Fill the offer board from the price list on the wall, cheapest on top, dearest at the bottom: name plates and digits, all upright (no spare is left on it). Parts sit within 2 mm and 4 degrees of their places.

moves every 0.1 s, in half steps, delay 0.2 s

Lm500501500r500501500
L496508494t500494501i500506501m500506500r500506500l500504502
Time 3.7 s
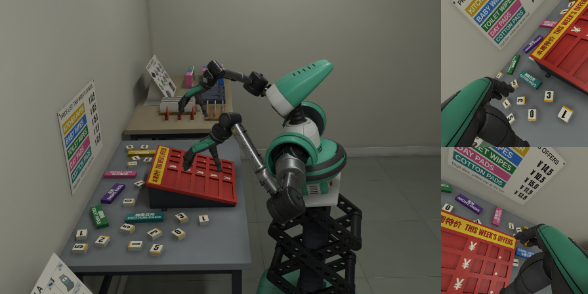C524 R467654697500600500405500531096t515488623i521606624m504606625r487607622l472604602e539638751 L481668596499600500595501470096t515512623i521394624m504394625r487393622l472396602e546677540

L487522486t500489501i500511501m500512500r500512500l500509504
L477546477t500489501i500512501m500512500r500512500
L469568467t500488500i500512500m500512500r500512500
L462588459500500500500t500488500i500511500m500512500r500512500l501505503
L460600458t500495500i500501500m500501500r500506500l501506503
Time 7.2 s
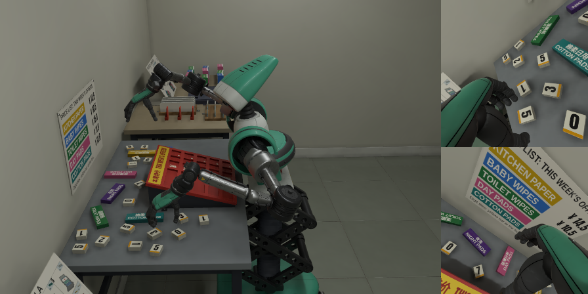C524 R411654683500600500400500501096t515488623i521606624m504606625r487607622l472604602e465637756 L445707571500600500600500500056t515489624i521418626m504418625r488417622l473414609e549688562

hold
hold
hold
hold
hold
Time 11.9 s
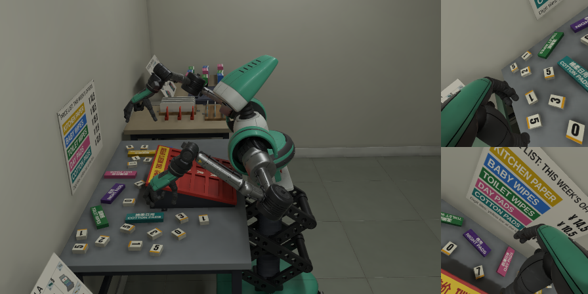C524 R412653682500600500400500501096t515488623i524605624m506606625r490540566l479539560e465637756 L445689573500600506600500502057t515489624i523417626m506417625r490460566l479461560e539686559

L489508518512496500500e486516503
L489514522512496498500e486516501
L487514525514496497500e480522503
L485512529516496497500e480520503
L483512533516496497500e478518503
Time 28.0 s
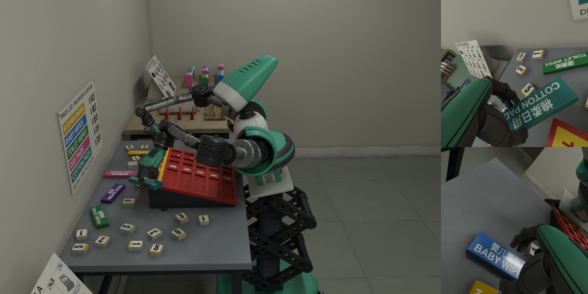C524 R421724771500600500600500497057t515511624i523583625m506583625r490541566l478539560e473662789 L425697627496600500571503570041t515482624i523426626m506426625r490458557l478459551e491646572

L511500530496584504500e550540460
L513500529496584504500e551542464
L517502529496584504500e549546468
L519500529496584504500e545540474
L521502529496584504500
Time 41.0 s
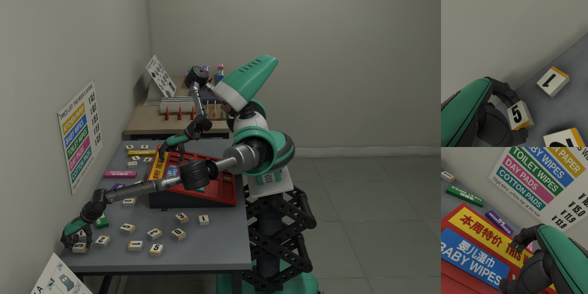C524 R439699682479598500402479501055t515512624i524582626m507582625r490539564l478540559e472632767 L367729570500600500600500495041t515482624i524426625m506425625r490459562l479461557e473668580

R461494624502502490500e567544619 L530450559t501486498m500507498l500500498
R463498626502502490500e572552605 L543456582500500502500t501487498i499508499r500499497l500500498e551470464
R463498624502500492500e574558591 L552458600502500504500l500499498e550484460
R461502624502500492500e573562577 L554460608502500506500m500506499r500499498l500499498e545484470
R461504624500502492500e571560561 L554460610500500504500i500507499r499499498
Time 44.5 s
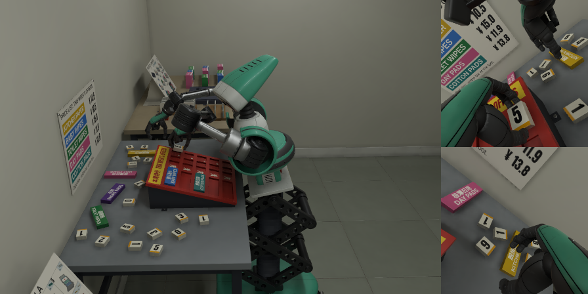C524 R416707761500600500400500501055t515512624i524582626m507582625r490540566l479539560e509663811 L445705727474597500597526500041t516483624i524427626m506426625r490457556l478458551e463641646

L492508492t499487498m501505499e490518490
L492508492e490522494
L494508494e490522494
L496506496e492520498
L498508500e490522498
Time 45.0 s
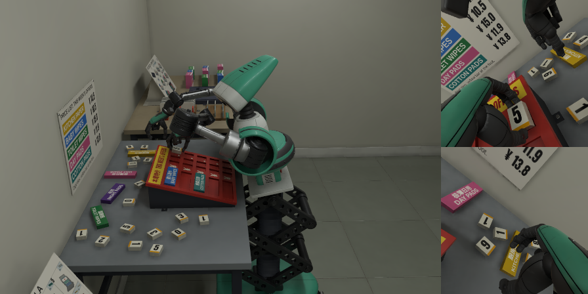C524 R416707761500600500400500501055t515512624i524582626m507582625r490540566l479539560e509663811 L443707725474596500596526500041t514483624i524427626m507426626r490457556l478458551e460646644

L498508500e492524500
L498508500t501488499i499506499e496512500
Le500502502
hold
Lt500488498m499504499
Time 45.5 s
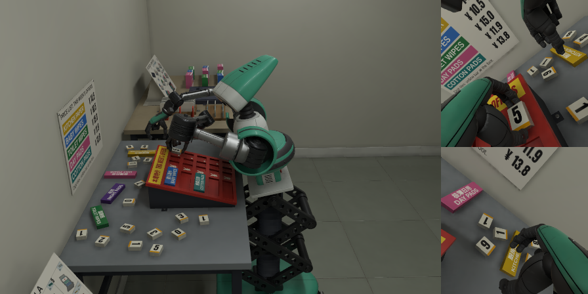C524 R416707761500600500400500501055t515512624i524582626m507582625r490540566l479539560e509663811 L443708725474596500596526500042t515483625i524427626m507426625r490457556l478458551e459650644

R498500500500502500500 Lt500491498i500504499m499503499
R494500502500512500500 L502500500t500497500i500501500m500501500e498508502
R486502505500524500500 L504500500t500501500i500499500m501500500e494518498
R476506507500540498500 Lt500502500i500499500m501499500e494520500
R468508509500556500500e451466478 L502498500500500500500t500502500i500499500m500498500
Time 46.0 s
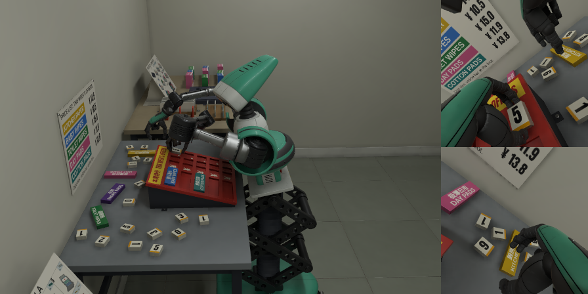C524 R415708761500600500401500510055t515512624i524582626m507582625r490540566l479539560e507663811 L443709725473596500596527500043t515484625i524425626m507425626r490457556l478458551e458652644

R464514511500568500500e439460468 L504496500t500503500i500498500m500498500e498508502
R461514514500574500500e432460461 L504492500t500505500i500494500m500494500r500501501l500501501
R459520514500576500500e424470451 L504488500t500502500m500495500r500501502l500500503
R457520514500576500500e422476443 L502484498r500502506l500501504
R457522514500576500500e421484437 L502484498i500499500r500501504l501502506
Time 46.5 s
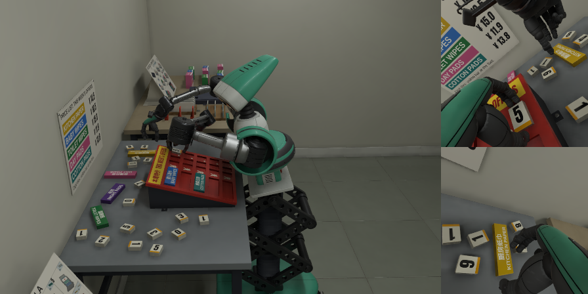C524 R405711765500600500424500565055t515512624i524582626m507582625r490540566l479539560e491654801 L444707725473596500596527500054t515488625i524420626m507420626r490458557l478459552e458653644

R459526514500576500500e423494433 L502482494t500496500i500503500m499504500r500501508l501502506
R460530512500572500500 L495478482t500494500i500505500m499506500
R464532511500564500500 L485474465500498498500i500505500
R472534509502550500500 L466476439500498496500t500497500i500502500m500501500r500500501
R482532505502534500500 L449482416502496494500t500492499i500504499m500504499r500500498l500500499
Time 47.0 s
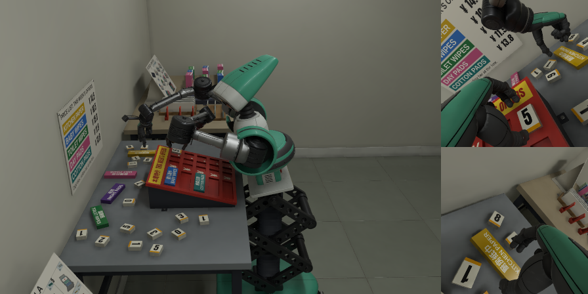C524 R394718769500600499481501598055t515512624i524582626m507582625r490540566l479539560e472654785 L443702721474597500597526500045t515483625i524423626m506424626r490460566l479461559e458651639

R490524502500520500500 L440488402502496494500t500499500i500501500m501500500r500501500l500501500e504500388
R496516500 L436490396500496494500e514500387
L436490394500496494500m500499500r500500501
R500500502 L436492392500496494500l501500500
L434496393500496492500
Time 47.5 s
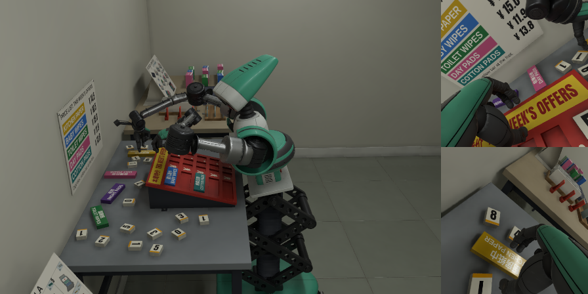C524 R391724770500600500499500600055t515512624i524582626m507582625r490540566l479539560e467657779 L427698696479598500598521504041t515481625i524425626m507425625r490460566l478461559e460652611

L432496393500496492500e538514410
L432496393502496494500e543510420
L434498395500496496500
L434502395500496494500
L436510394500496494500
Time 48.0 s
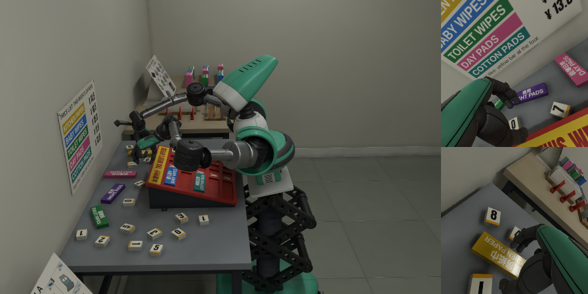C524 R391724770500600500498500600055t515512624i524582626m507582625r490540566l479539560e467658780 L409697667485599500599515507041t515481625i524425626m506425625r490460566l479461559e470656588

L436518394500496494500
L436526396500496496500e527520467
L436532398500496496500e521518475
L436534398500496496500e517514481
L436534396500496494500
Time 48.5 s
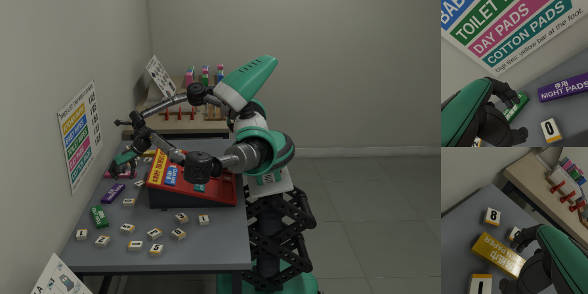C524 R391725770501600500498500600055t515512624i524582626m507582625r490540566l479539560e467658780 L392703639491600500599509510041t515481625i524425626m506425625r490460566l479461559e477662577

L438536396500496494500
L436538398500496496500
L436538400500496496500
L440538404500496496500
L444538412500496496500e479516521
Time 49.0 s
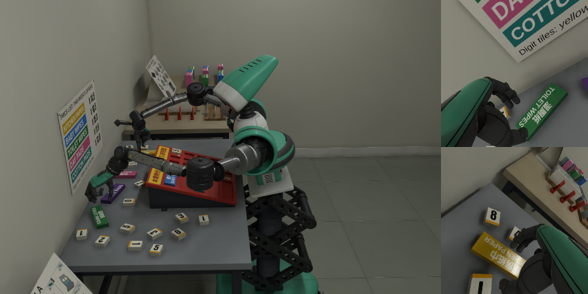C524 R391724770500600500498500600055t515512624i524582626m507582625r490540566l479539560e467657779 L375713612497600500599503513041t515481625i524425626m506425625r490460566l479461559e477667577

L457540432500496498500e479514521
L470538455e483516517
L483530477e488512510
L494520492500500500500
L500510500
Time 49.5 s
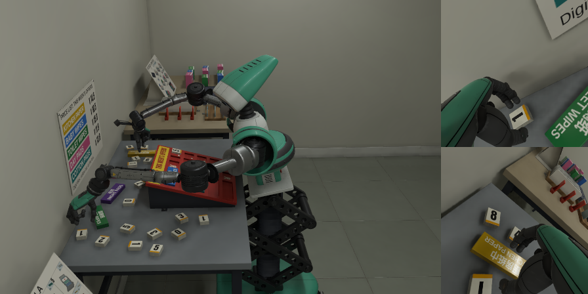C524 R391724770500600500498500600055t515512624i524582626m507582625r490540566l479539560e467658780 L365723595500600500599500516041t515481625i524425626m506425625r490460566l479461559e472671581

hold
L500500500
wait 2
R515514515500502500500t500501500
R525526529t500505500i500498500m500497500r500500499l500500499
R521534525500502500500t500501500i500499500m500499500r500500501l500501500e515506521
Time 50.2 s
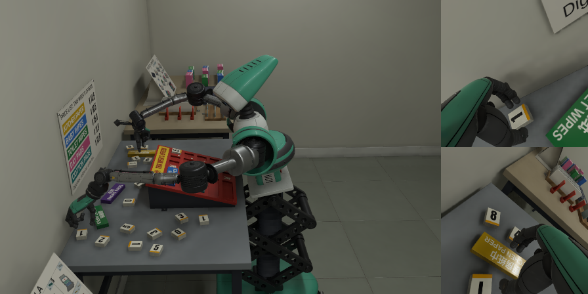C524 R392725770500600500498500600055t515512624i524582626m507582625r490540566l479539560e468658781 L365724595500600500599500516041t515481625i524425626m506425625r490460566l479461559e472671582

R510534512t500504500i500498500m500498500r500500499l500500499e502504504
R504526504t500502500i500498500m500498500r500500501l500500501e498508500
R502516500t500504500i500495500m500495500
Rt500504500i500495500m500495500
Rt500504500i500495500m500495500
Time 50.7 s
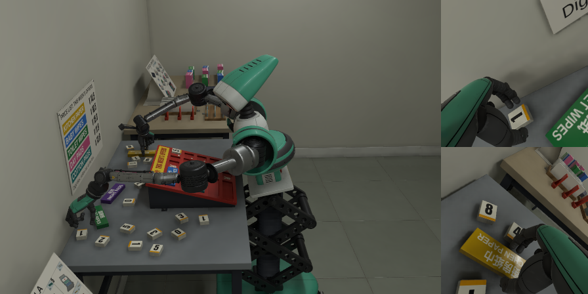C524 R395733774500600500500500600048t515516625i524579626m507579625r490540566l479539560e469660783 L365724595500600500599500516041t515481625i524425626m506425625r490460566l479461559e472671582

Rt500506499i500498499m500498499r500500499l500500499
R500500500t500513498i499495499m500495498r500500497l501500497
Rt501519496i499492499m499492498
R500498500i499492499m499492498r500500497l501501497
R500490500t502519496i499490498m499490497r500500497l501500497
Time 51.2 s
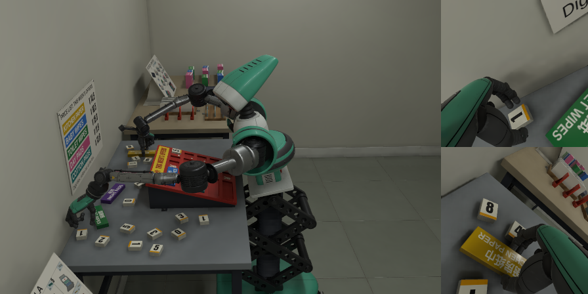C524 R395733774501600500500500600042t515519624i523576625m507576625r490540564l479539558e469660783 L365724595500600500599500516041t515481625i524425626m506425625r490460566l479461559e472671582

R502480500t501518496r500500497
R504466498500496502500m500490498r500500497l500500498
R508452492500490502500m500491498r500500497l500500498
R519436477500474502500
R532428461502456502500t501518497i500491499r500501497l500501498e543460534 Le500498500
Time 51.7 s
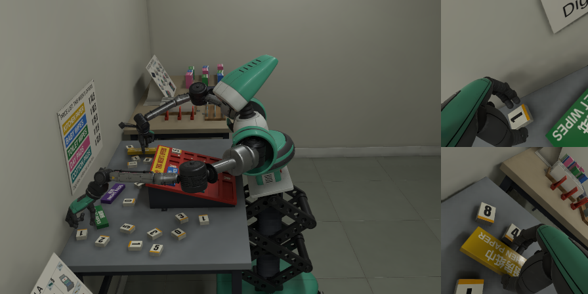C524 R396727774500600500496500600041t515519624i523575625m506575625r490540560l479540554e471657785 L364724595500600500599500516041t515481625i524425626m506425625r490460566l479461559e472671582

R546424446502438504500e558458544
R555424436502424504500
R559426432502418504500t501516497i499492499m500492498r499501499l500501499
R559430430502416504500t501515497l500501499
R559440430504416504500t501514498i499493499m500493499r500501499e564500541
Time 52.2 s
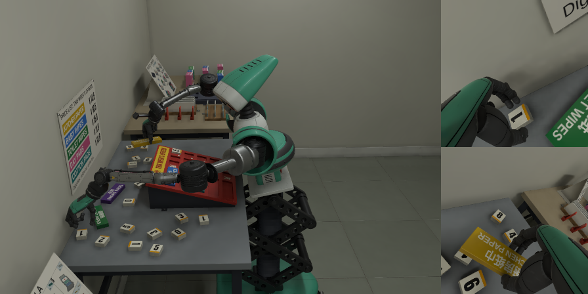C524 R408707759496600500442497581041t515519625i524575625m506575625r490541557l479541552e486650797 L365724595500600500599500516041t515481625i524425626m506425625r490460566l479461559e472671582

R561452429504416504500t501513498r500502499
R561470427504416504500t501512498i500494499m500494499
R559484430506416502500
R559494430506414502500t501511498
R559500430506414504500i499495499e535520517
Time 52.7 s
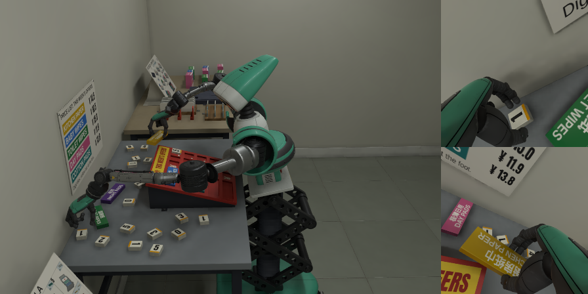C524 R423697740492600501402492517041t515519625i524575625m507575626r490543556l478542551e500653806 L365724595500600500599500516041t515481625i524425626m506425625r490460566l479461559e472671582

R559504430506416504500
R559506428506416504500
R559508428508416504500t501513498i500494499
R557508428508416504500
R557510428510416502500t501514497
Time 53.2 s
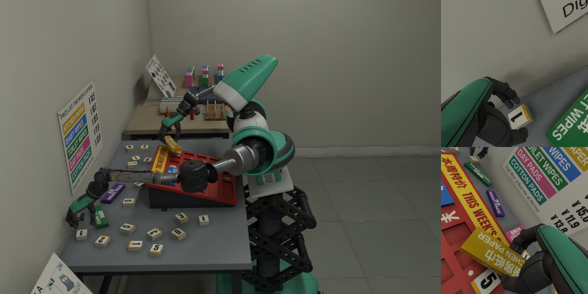C524 R439698721487599501419490442042t515519625i524575625m507575625r490543556l478542551e505657809 L365724595500600500599500516041t515481625i524425626m506425625r490460566l479461559e472671582

R557512428510416502500e465478481
R559514428510416502500e455470472
R559516428510416502500
R559518426512416502500i499493499m499493498
R557518426512416504500t501514498
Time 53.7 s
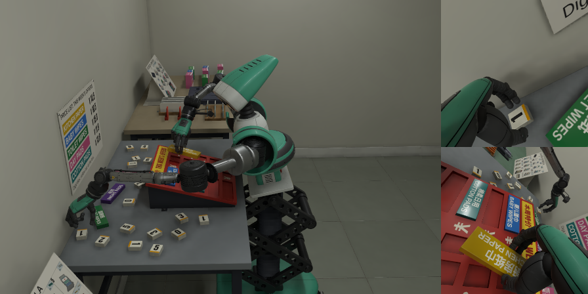C524 R455701702483599501483498401041t515519624i524575625m507575626r490543556l478542551e495652803 L365724595500600500599500516041t515481625i524425626m506425625r490460566l479461559e472671582

R559518426514418503500e415478425
R559518426514418501500e412482411
R561518425516418501500t501515497m500493498e412490395
R561518425516418503500e417496381
R561518425516418503500e427502367
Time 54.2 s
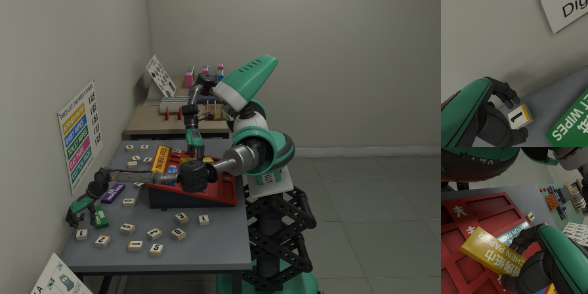C524 R470706682479598501556513418041t515519624i524575625m506575625r490543556l478542551e473647782 L365724595500600500599500516041t515481625i524425626m506425625r490460566l479461559e472671582

R559518428518418503500e440504356
R557520432518422503500e456508358
R553520436516428503500e474508361
R542526450512444502500e488512388
R527528465508460502500
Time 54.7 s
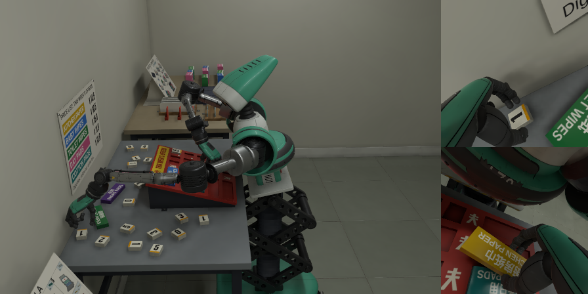C524 R485711664475597501595524480041t515519624i524575625m506575625r490543556l478542551e459648745 L364724595500600500599500516041t515481625i524425626m506425625r490460566l479461559e472671582

R511526484504478502500
R502518494
hold
R500502500500500500500
hold
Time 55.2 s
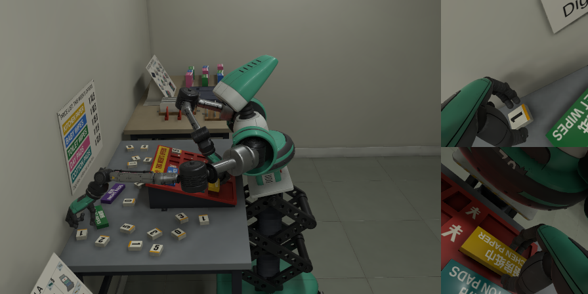C524 R488717659474597500597526499041t515519624i524575625m506575625r490543556l478542551e458650734 L364724595500600500599500516041t515481625i524425626m506425625r490460566l479461559e472671582

hold
R502508502502500502500
R502518504
R502518502
R502512500500500502500
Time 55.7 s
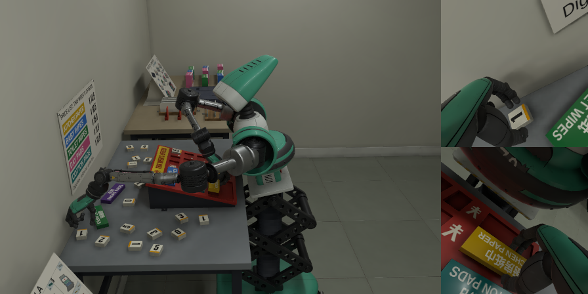C524 R488719659474596501596526500041t515519624i524575625m506575625r490543556l478542551e458651733 L365724595500600500599500516041t515481625i524425626m506425625r490460566l479461559e472671582

R502510500
R502508500
R500508500
R498508500
R498506500
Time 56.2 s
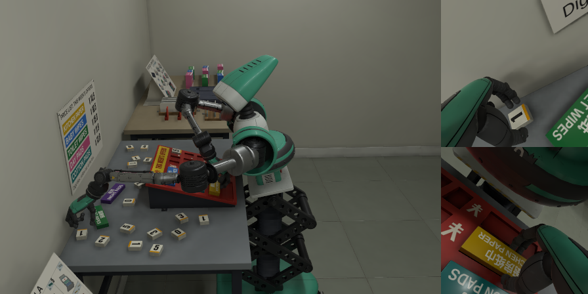C524 R488722659473596501596527500041t515519624i524575625m506575625r490543556l478542551e457652733 L365724595500600500599500516041t515481625i524425626m506425625r490460566l479461559e472671582

hold
hold
R502490500e504488498
R506480500
R508474500
R506474502
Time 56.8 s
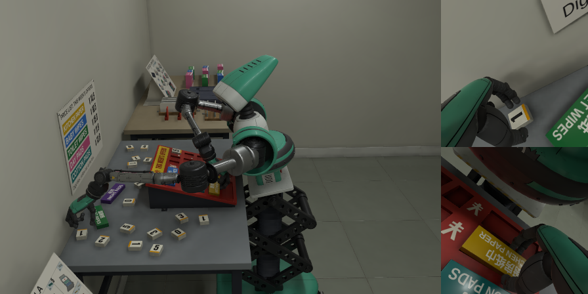C524 R488721659473596501596527500041t515519624i524575625m506575625r490543556l478542551e458651733 L365724595500600500599500516041t515481625i524425626m506425625r490460566l479461559e472672582

R504484502
hold
hold
R496508498
R492514498
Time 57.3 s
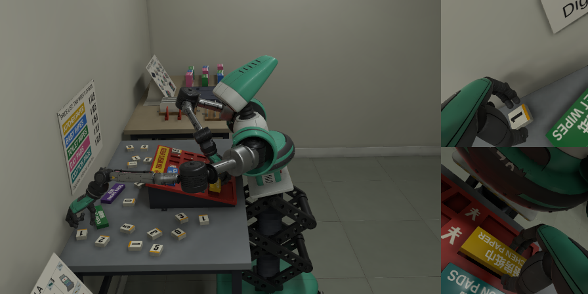C524 R489717659473596501596527500041t515519624i524575625m506575625r490543556l478542551e458649733 L365724595500600500599500516041t515481625i524425626m506425625r490460566l479461559e472672582

R494514498
R498512498
R502510498
R502510500
R500508500
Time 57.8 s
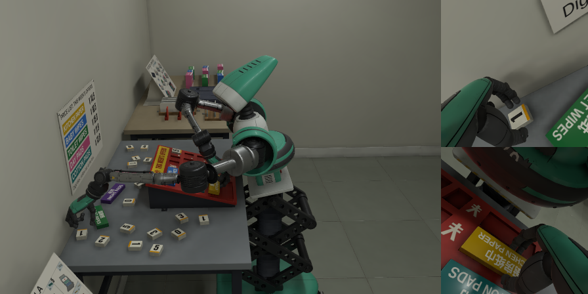C524 R488720658473596501596527500041t515519624i524575625m506575625r490543556l478542551e458651732 L365724595500600500599500516041t515481625i524425626m506425625r490460566l479461559e472672582

R498508502
hold
hold
R500492500t500516497i499492499m500492498
R504482500e504488500
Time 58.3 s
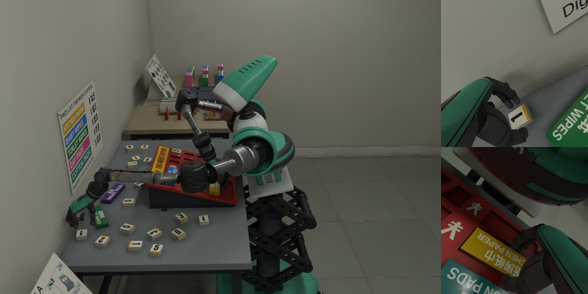C524 R488722658473596501596527500041t515519624i524575625m506575625r490543556l478542551e457652732 L365724595500600500599500516041t515481625i524425626m506425625r490460566l479461559e472671582

R506476500e506484498
R508478500t501516497e504486502
R506486500
hold
hold
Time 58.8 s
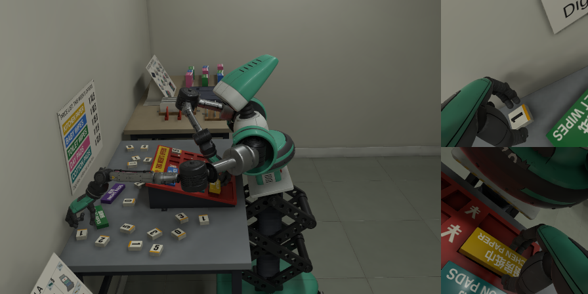C524 R489718658473596501596527500041t515519624i523575625m506575625r490543556l478542551e458649732 L365724595500600500599500516041t515481625i524425626m506425625r490460566l479461559e472671582

hold
R496506502504502500500
R492514504506502500500
R494514502
R498512502
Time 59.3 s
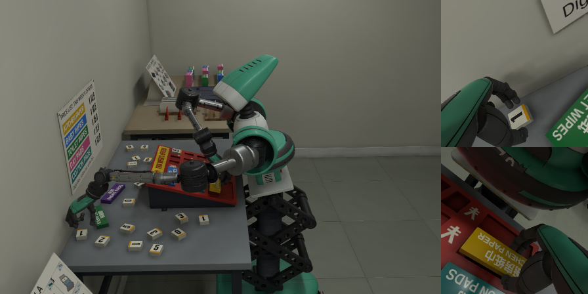C524 R489718659473596503596527499041t515519624i523575625m506575625r490543556l478542551e458650732 L365724595500600500599500516041t515481625i524425626m506425625r490460566l479461559e472671582

R500510500
R502510500
R500508500
R498506500
R498504500
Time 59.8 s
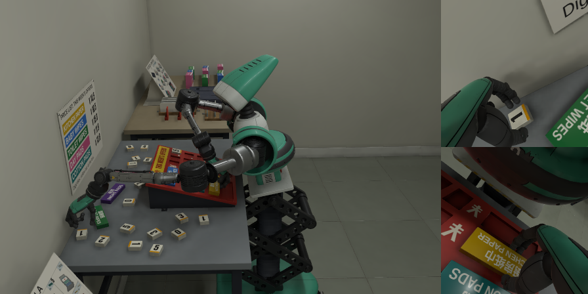C524 R488722659473596504596527500041t515519624i523575625m506575625r490543556l478542551e458652731 L365724595500600500599500516041t515481625i524425626m506425625r490460566l479461559e472671582

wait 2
Rt501511498i500495499m500495499
R502500502t500504500i500498500m500498500
Rt500499500i500501500m500501500
R502498500t500499500
Rt500499500i500502500m500502500
R502500500t500498500i500503500m500503500
Rt500497500i500503500m500503500
